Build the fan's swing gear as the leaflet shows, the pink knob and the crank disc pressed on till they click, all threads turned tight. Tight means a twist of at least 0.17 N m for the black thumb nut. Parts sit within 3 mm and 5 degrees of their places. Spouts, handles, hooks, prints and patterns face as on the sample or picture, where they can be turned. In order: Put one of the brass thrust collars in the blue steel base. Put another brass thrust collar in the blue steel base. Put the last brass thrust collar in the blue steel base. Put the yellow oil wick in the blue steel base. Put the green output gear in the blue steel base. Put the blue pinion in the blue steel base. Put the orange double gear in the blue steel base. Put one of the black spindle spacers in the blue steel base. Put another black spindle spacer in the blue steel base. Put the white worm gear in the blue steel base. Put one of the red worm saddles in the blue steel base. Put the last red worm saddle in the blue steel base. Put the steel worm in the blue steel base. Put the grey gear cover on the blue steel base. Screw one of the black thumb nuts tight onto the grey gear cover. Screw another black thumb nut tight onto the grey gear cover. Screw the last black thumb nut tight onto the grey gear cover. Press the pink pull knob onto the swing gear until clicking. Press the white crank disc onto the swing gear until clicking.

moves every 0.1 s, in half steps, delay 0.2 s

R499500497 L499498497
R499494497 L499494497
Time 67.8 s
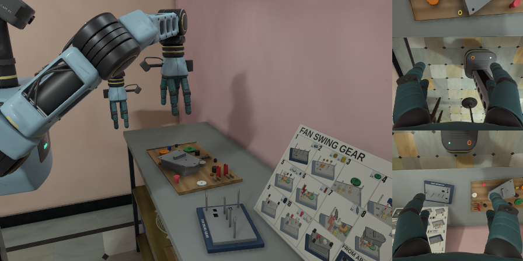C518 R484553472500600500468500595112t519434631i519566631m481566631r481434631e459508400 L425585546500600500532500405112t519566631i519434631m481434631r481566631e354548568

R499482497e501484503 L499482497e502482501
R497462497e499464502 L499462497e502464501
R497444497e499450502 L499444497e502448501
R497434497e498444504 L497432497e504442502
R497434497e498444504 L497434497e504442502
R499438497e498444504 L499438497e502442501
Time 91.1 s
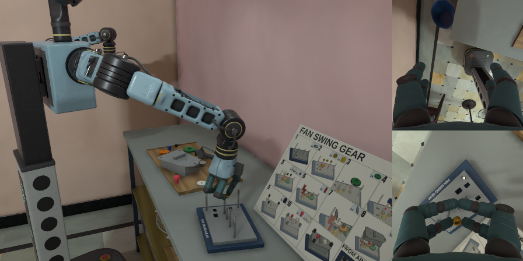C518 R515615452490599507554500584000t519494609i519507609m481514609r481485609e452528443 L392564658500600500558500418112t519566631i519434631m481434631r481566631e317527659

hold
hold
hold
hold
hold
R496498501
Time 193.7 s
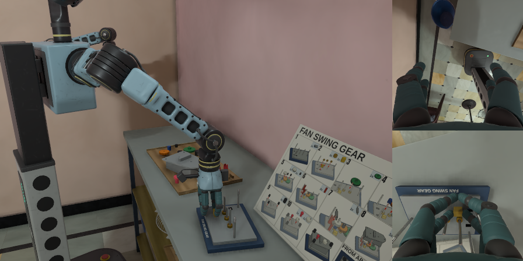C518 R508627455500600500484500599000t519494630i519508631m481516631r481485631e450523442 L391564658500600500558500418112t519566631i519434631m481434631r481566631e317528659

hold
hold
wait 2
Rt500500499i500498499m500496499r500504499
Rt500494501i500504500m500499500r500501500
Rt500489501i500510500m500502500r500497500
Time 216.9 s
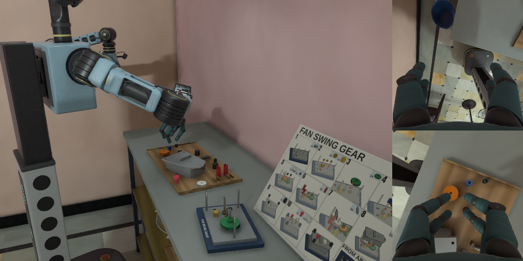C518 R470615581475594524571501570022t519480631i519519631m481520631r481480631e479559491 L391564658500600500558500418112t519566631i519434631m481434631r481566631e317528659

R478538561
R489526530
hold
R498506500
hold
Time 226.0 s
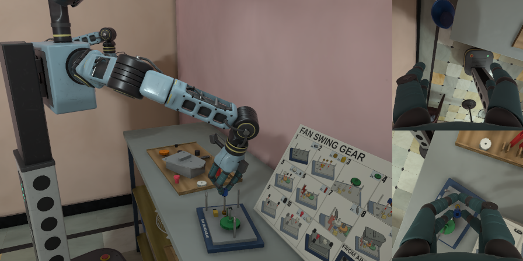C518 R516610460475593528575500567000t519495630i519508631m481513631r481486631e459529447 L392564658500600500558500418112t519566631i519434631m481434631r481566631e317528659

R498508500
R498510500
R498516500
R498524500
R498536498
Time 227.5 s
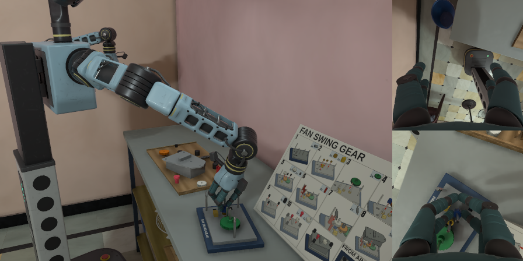C518 R516623461475593528575500567000t519495630i519508630m481513631r481486631e463535450 L392564658500600500558500418112t519566631i519434631m481434631r481566631e317528659

hold
Rt500501499i500498499m500496498r500504498
Rt500494500i500504500m500500499r500501499
Rt500487501i500510501m500504500r500497500
Rt500486501i500511501m500506500r500495500
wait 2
Rt500499500
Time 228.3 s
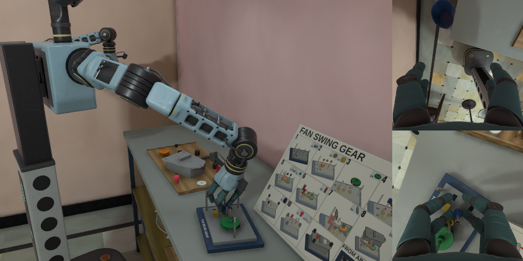C518 R516623461475593528575500567019t519482631i519517631m481517631r481483631e463535450 L392564658500600500558500418112t519566631i519434631m481434631r481566631e317528659

hold
R498492500t500501500i500499500
R498480500
R498462498
R498446498
R496438501
R498442500
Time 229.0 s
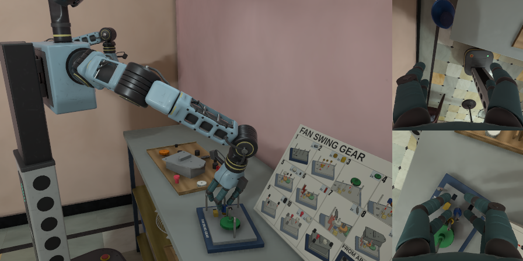C518 R516622460475593528575500566022t519481631i519519631m481519631r481481631e462534450 L392564658500600500558500418112t519566631i519434631m481434631r481566631e317528659

R496458501
R498476500
hold
hold
hold
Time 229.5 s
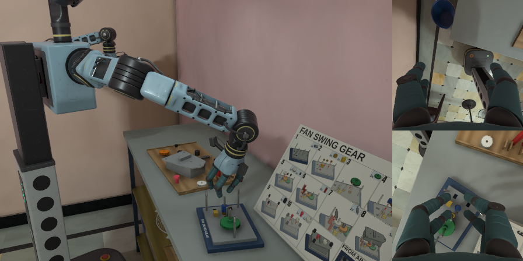C518 R516611460475593528575500567021t519481631i519519631m481519631r481481631e459529448 L391564658500600500558500418112t519566631i519434631m481434631r481566631e317528659

R492488512t500494500i500506500m500506500r500494500
R485478529500502500500t500486500i500514500m500514500r500486500
R472472562500508500500
R457474591500512500500
R445480615500516500500
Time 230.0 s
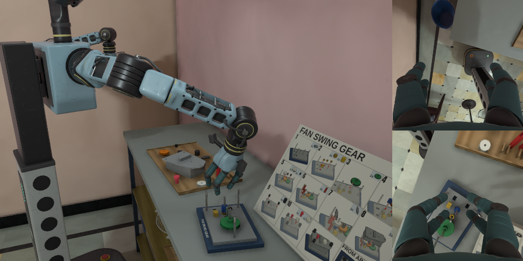C518 R515609463475593528575500566038t519472631i519527631m481527631r481473631e459528447 L392564658500600500558500418112t519566631i519434631m481434631r481566631e317528659

R438484631502516500500
R435490637502518500500
R433496640502518502500
R435500641502518502500
R435502641502518502500
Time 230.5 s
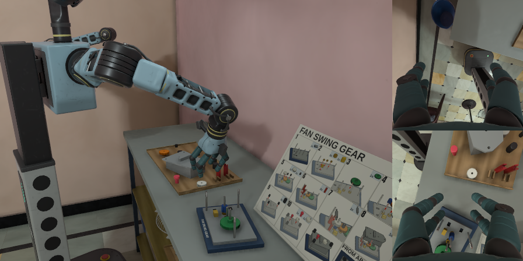C518 R506606483479593529581500559049t519467631i519533631m481533631r481467631e453521444 L391564658500600500558500418112t519566631i519434631m481434631r481566631e317528659

R435504641502518502500
R433506642502518500500
R433508640502518500500
R435508639502518500500
R435510639502518500500
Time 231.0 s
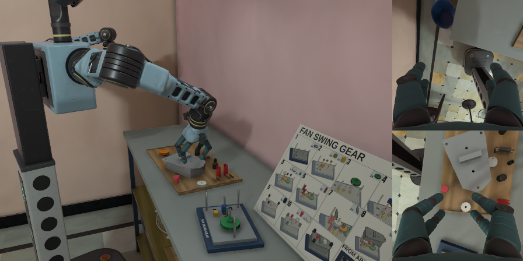C518 R494607511482593532588501548049t519467631i519533631m481533631r481467631e455522445 L391564658500600500558500418112t519566631i519434631m481434631r481566631e317528659

R435512639504518499500
R437514639504520499500
R437516639502520500500e556590567
R437518639502520500500
R437520637502518500500
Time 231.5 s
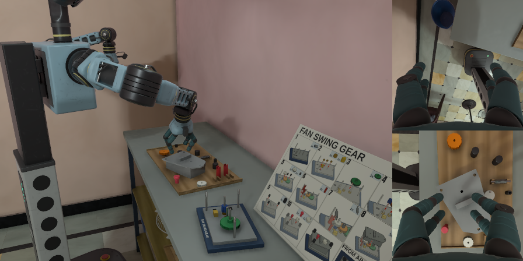C518 R481610539486593534593500537049t519467631i519533631m481533631r481467631e464535452 L391564658500600500558500418112t519566631i519434631m481434631r481566631e317528659

R437524637502518500500
R436528635502518500500
R439534628502518500500
R443540618502516500500
R455544591502512498500
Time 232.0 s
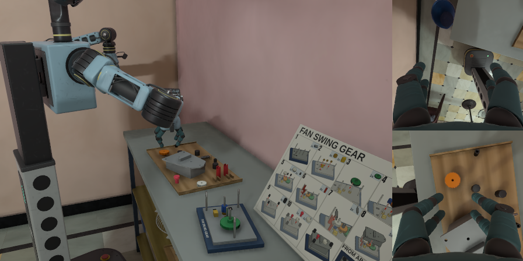C518 R468615570491593536597501524049t519467631i519533631m481533631r481467631e474555471 L391564658500600500558500418112t519566631i519434631m481434631r481566631e317527659

R468542562500508498500
R483530531
hold
hold
hold
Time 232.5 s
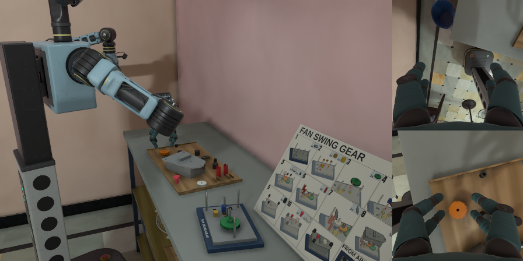C518 R461622585494593536598500518049t519467631i519533631m481533631r481467631e474567489 L391564659500600500558500418112t519566631i519434631m481434631r481566631e317527659

hold
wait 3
R501500496
hold
hold
hold
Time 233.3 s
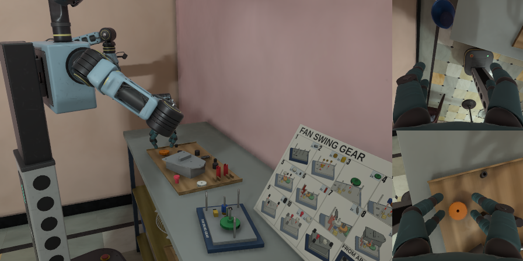C518 R461623585494593536598500517049t519467631i519533631m481533631r481467631e474567489 L391564658500600500558500418112t519566631i519434631m481434631r481566631e317527659

hold
R498510498
R498522498
R498530498e498506500
R499532496e498504500
R500524498
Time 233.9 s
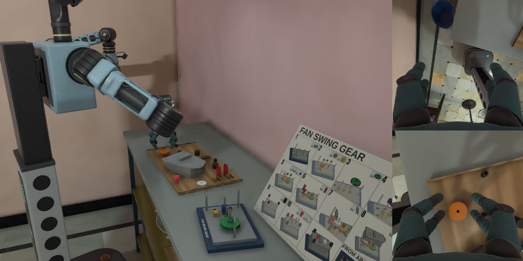C518 R461625585494593536598500517049t519467631i519533631m481533631r481467631e474568489 L391564658500600500558500418112t519566631i519434631m481434631r481566631e317527659

R500518498
hold
hold
hold
hold
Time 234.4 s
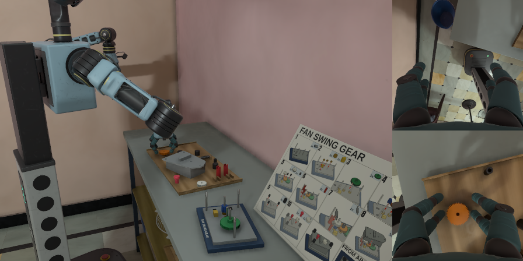C518 R461629585494593536598500517049t519467631i519533631m481533631r481467631e473569489 L391564658500600500558500418112t519566631i519434631m481434631r481566631e317527659

Rt500505500i500495500m500495500r500505500
hold
Rt500505500i500495500m500495500r500505500
Rt500504500i500495500m500495500r500505500
Rt500503499i500495499
Rt500505499i500491498m500491499r500509499
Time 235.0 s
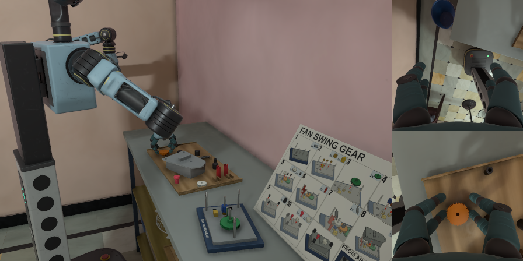C518 R461629585494593536598500517040t519472631i519528631m481529631r481471631e473569489 L391564658500600500558500418112t519566631i519434631m481434631r481566631e317527659

Rt500505499i500491498m500490498r500510498
Rt500504499
R500498498t500498501i500505501m500498500r500502500
R499488496m500497500r500503500
R501474494
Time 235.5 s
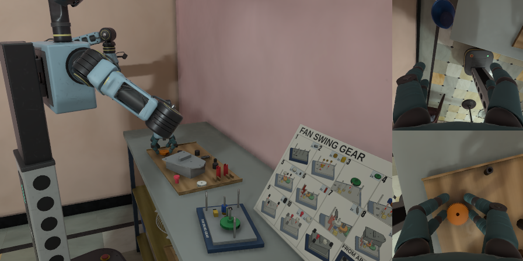C518 R461629585494593536598500517024t519478630i519518630m481527631r481473631e473569489 L391564658500600500558500418112t519566631i519434631m481434631r481566631e317527659

R506454479m500496499
R517438460m500495499r500505499
R528430430
R540434404500502502500m500494499r500506499
R549442384
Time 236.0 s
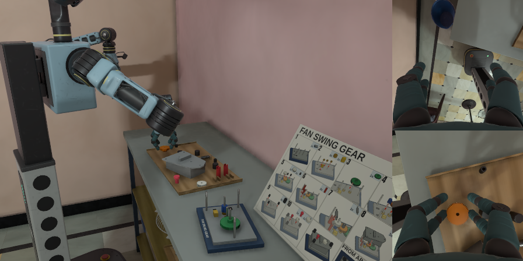C518 R463622581494593537599500517034t519475631i519525631m481528631r481472632e474566487 L391564659500600500558500418112t519566631i519434631m481434631r481566631e317527659

R553452375r500507499
R556460370500500500500m500493499
R556468368r500508499
R556472366m500492499
R558476366r500508498
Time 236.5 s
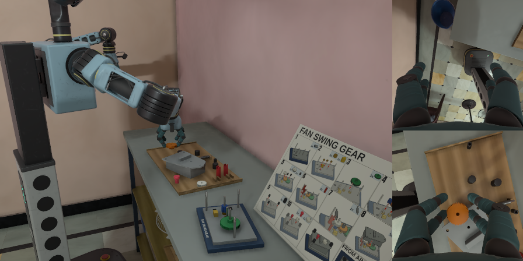C518 R473612559494593537599500516034t519475631i519525631m481527631r481473632e472551465 L391564658500600500558500418112t519566631i519434631m481434631r481566631e317527659

R558478366m500491498
R558482366r500509498
R558484366500502500500r500509498e436414456
R558488366m500490498e439432466
R560488366r500510498
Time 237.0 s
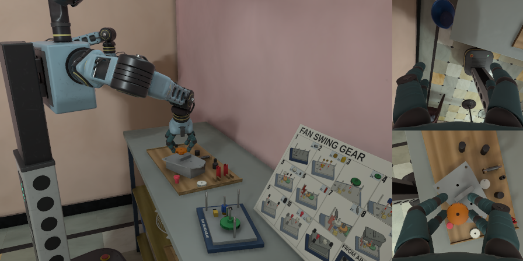C518 R483608535494593537599500517034t519475631i519525631m481527632r481473632e460529448 L391564658500600500558500418112t519566631i519434631m481434631r481566631e317527659

R558492366r500510497
R558494366m500489498
R558496366m500489497r500511497
R558498366
R556500366498502498500m500488497
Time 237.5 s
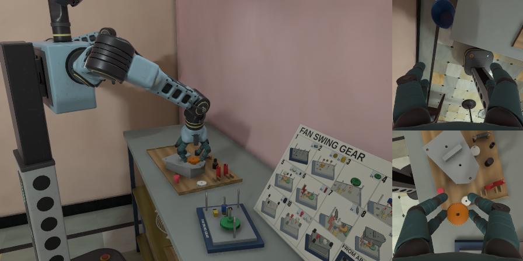C518 R495606508494592538599500515034t519475631i519525631m481527632r481473631e449517443 L391564658500600500558500418112t519566631i519434631m481434631r481566631e317527659

R556502366r500512497
R556506366m500488497
R556508368m500487497
R556514368r500513497
R553522373
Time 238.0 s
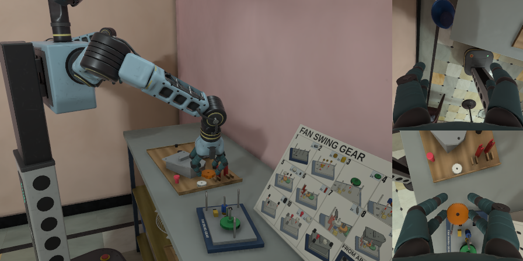C518 R508606479494592538599500515034t519475631i519525631m481527631r481473631e447517441 L391564658500600500558500418112t519566631i519434631m481434631r481566631e317527659

R549528384
R537534410m500486496
R524534439r500514497
R511526468
R504514487498502500500m500486496
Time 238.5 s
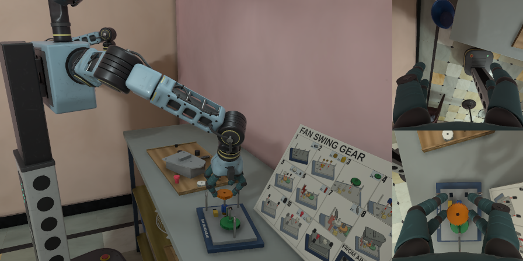C518 R518610458495592538599500514034t519475631i519525631m481527631r481473631e453524444 L392564658500600500558500418112t519566631i519434631m481434631r481566631e317527659

R499504496m500485496r500515496
hold
Rr500516496
hold
Rr500517496
Rm500484496
hold
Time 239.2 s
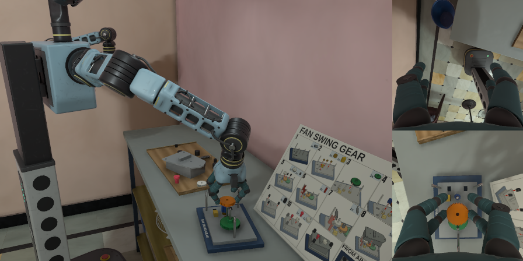C518 R519614453495593537599500514034t519475631i519525631m481526631r481473631e456527445 L392564658500600500558500418112t519566631i519434631m481434631r481566631e317527659

Rr500517496
Rr500518495
hold
Rm500483496
Rr500518495
R496498503r500519495
Rm500482495
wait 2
Rr500519494
Rm500481495
Rr500520494
Rm500481494
R496502501m500480494
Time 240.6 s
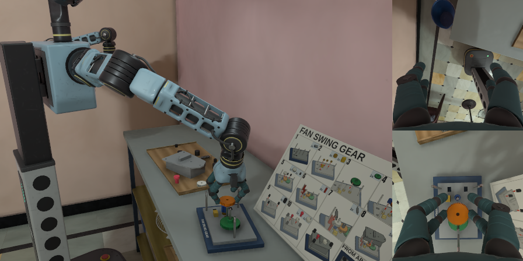C518 R519614454495593537599500514034t519475631i519525631m481527632r481474631e456527445 L392564658500600500558500418112t519566631i519434631m481434631r481566631e317527659

R496504501
R496506501
R498506500r500521494
R498506500m500479493r500521493
R498506500
R498508500
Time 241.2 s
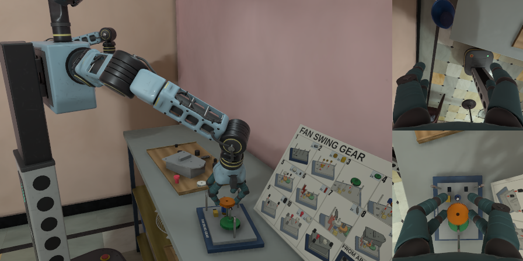C518 R519615454495593537599500514034t519475631i519525631m481527631r481474631e456527445 L392564658500600500558500418112t519566631i519434631m481434631r481566631e317527659

R498512500m500479493
R498520500
R498528500m500478493r500522493
R498534498
R498532498
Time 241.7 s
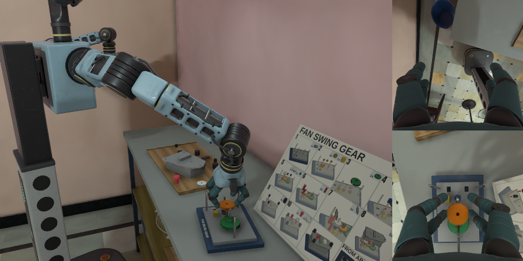C518 R519617454494593537599500514034t519475631i519525631m481527631r481474631e457528446 L392564658500600500558500418112t519566631i519434631m481434631r481566631e317527659

R498526500
R498516500r500522492
Rm500477492r500523492
hold
hold
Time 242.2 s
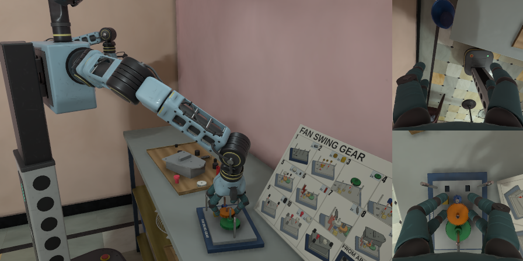C518 R519623454494593537599500514034t519475631i519525631m481527631r481474631e459531447 L392564658500600500558500418112t519566631i519434631m481434631r481566631e317527659

Rt500494500i500506500m500482494r500517494
Rt500490500i500509500m500487495r500513495
Rm500488495r500511495
Rm500490496r500510496
Rm500491497r500509497
Rm500492498r500508498
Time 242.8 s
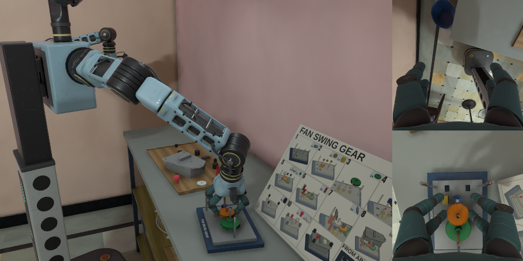C518 R519623454495593537599500514049t519467631i519532631m481527630r481473630e459531447 L392564658500600500558500418112t519566631i519434631m481434631r481566631e317527659

Rm500494498r500506498
Rm500495499r500505499
Rm500496499r500504499
Rm500497500r500502500
Rm500499500r500501500
Rm500499500r500500501
Rm500501500r500499500
Rm500502500r500498500
Rm500503501r500497500
Rm500504501r500496501
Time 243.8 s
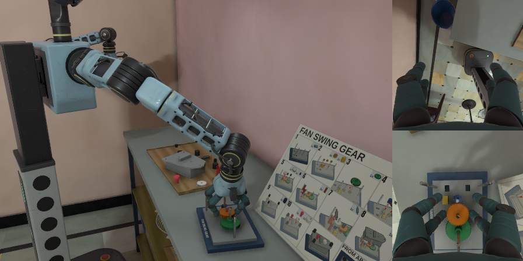C518 R519623454495593537599500514052t519465631i519534631m481529630r481471630e459531447 L392564658500600500558500418112t519566631i519434631m481434631r481566631e317527659

Rm500504501r500496501
Rm500503500
Rm500502500r500498500
hold
Rm500501500
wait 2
R498486500
R498472500
R498452500
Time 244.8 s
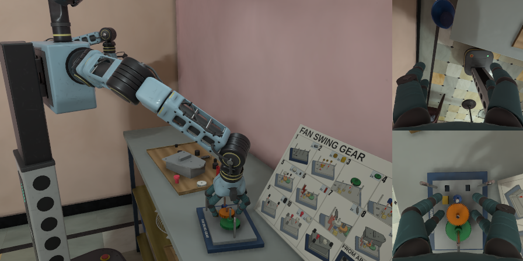C518 R519623454495593537599500514052t519465631i519534631m481534631r481466631e459531447 L392564658500600500558500418112t519566631i519434631m481434631r481566631e317527659

R496438501
R496438501
R498446500
R498466500
hold
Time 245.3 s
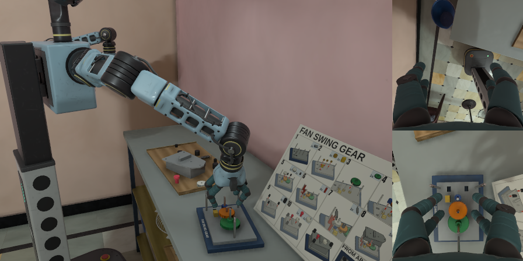C518 R519615454495593537599500514052t519465631i519534631m481534631r481466631e456527445 L392564658500600500558500418112t519566631i519434631m481434631r481566631e317527659

hold
hold
hold
R497492515t500512500i500488500m500488500r500512500
R496486533502502500500
R496486568504504499500t500512500i500488500m500488500r500512500
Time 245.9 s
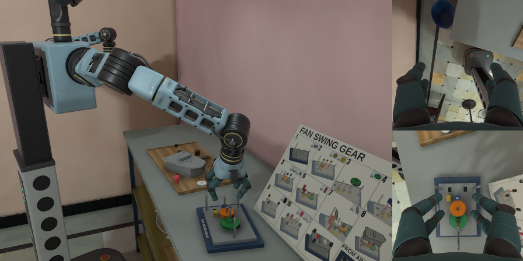C518 R519611454495593537599500514052t519465631i519534631m481534631r481466631e455525444 L392564658500600500558500418112t519566631i519434631m481434631r481566631e317527659

R497488598504506499500t500503499i500496499m500496499r500504499
R495492625506508501500t500506498i500491498m500491498r500509498
R496498639506508501500t500502500i500498500m500498500r500502500
R495502645508508501500t500504499i500495499m500494499r500506499
R495504647508508499500t500500501i500501501m500500501r500500501
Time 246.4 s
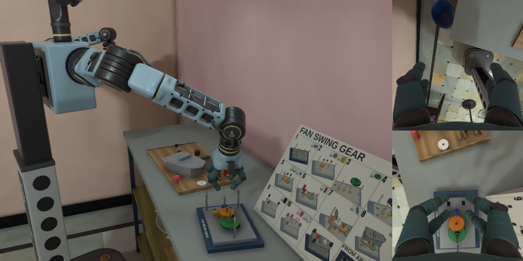C518 R519609465495592538599500512027t519478631i519522631m481522631r481478631e453523444 L392564658500600500558500418112t519566631i519434631m481434631r481566631e317527659

R493506647508510499500t500502500i500497500m500497500r500503500
R493508647508510499500t500498501i500502501m500502501r500498501
R494508649508510501500t500500501i500501501
R495510647510510500500
R495514647510510500500m500501500r500499500
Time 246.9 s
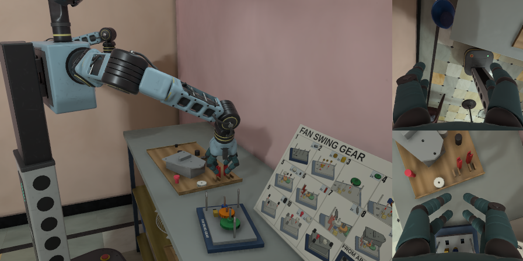C518 R519610494498591542600500506020t519482631i519518630m481517630r481483631e457526446 L392564658500600500558500418112t519566631i519434631m481434631r481566631e317527659

R495516647508510499500
R495516647508510499500
R495518647508508499500
R495520645508510499500
R495524643508510499500e549554573
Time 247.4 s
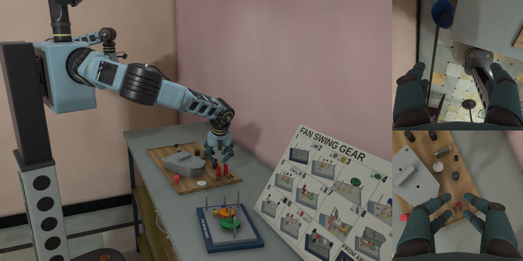C518 R518614526500588547600501498022t519481632i519519631m481519631r481481631e465536453 L392564658500600500558500418112t519566631i519434631m481434631r481566631e317527659

R494528637508510499500e544552576
R494532629508508497500e540548578
R495534600
R496532570504504497500
R498522537
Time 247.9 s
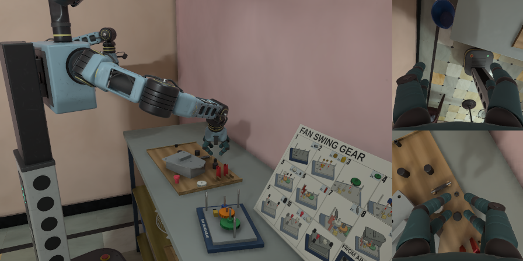C518 R517619555504586552600501492022t519481632i519519631m481519631r481481631e474547466 L391564658500600500558500418112t519566631i519434631m481434631r481566631e317527659

hold
hold
hold
hold
hold
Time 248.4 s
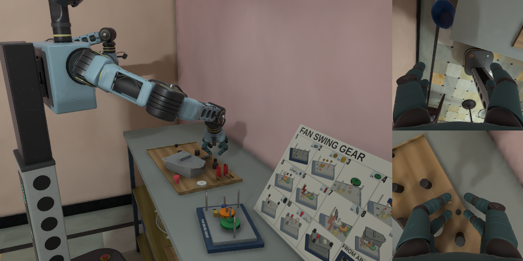C518 R517623564505585553600500490022t519481632i519519631m481519631r481481631e477551473 L391564658500600500558500418112t519566631i519434631m481434631r481566631e317528659

hold
R500500498
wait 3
R500510498
R500522498
R500530498
R498532498
R498526498
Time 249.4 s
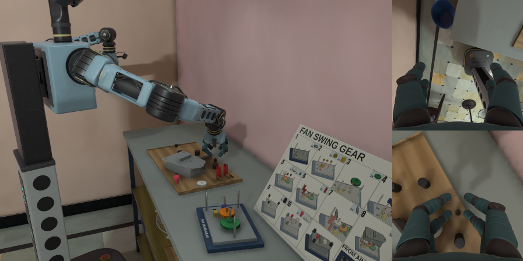C518 R518625564505585553600500490022t519481632i519519631m481519631r481481631e477552473 L391564658500600500558500418112t519566631i519434631m481434631r481566631e317528659

R500518498
hold
hold
hold
R498500498
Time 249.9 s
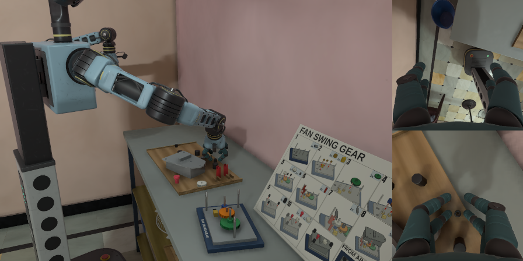C518 R518629564505585553600500490022t519481632i519519631m481519631r481481631e476554475 L391564658500600500558500418112t519566631i519434631m481434631r481566631e317528659

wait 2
Rt500506499i500494499m500496500r500505500
hold
Rt500506500i500495500m500496500
Rt500505500i500496500m500496500r500505500
Rt500505500i500496500m500496500r500505500
Rt500505500i500495500m500495500r500505500
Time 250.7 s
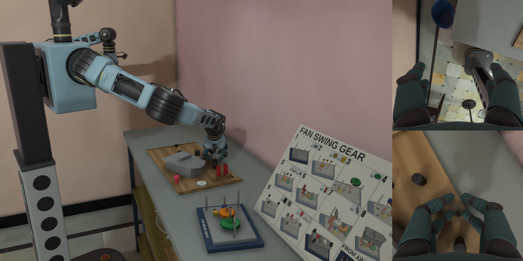C518 R518630564505585553600500490012t519486631i519515631m481516631r481485631e476554475 L391564658500600500558500418112t519566631i519434631m481434631r481566631e317528659

Rt500505500i500495500m500501500r500499500
Rt500504500i500496500
Rt500503500i500495500m500500499
Rt500501499i500498499m500496499r500504499
Rt500505498i500493497m500491497r500509497
